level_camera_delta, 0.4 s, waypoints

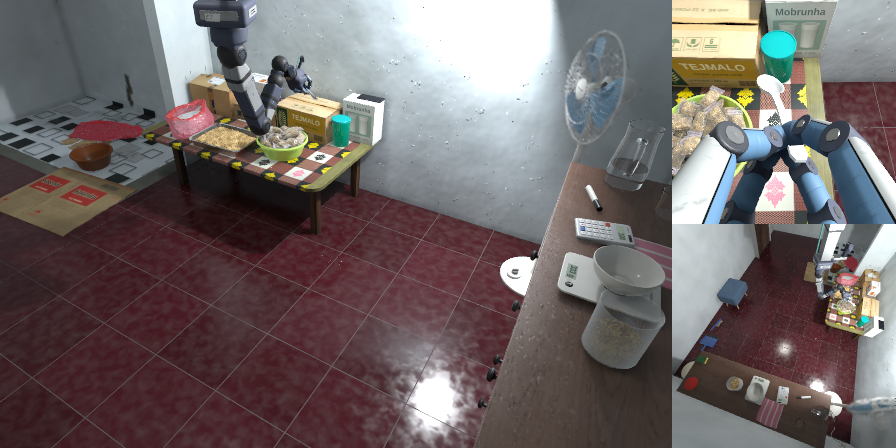R -129 732 2099, 40 64 66, 37 54 -75, 0, tips 0 -4 143, 6 -1 144, -3 6 146, -9 -1 145. Base. Camera 1172, 1 59 81, 100 -2 0

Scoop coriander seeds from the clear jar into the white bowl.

R500462500t500526479i464507469m502458456r540501463 B500500500
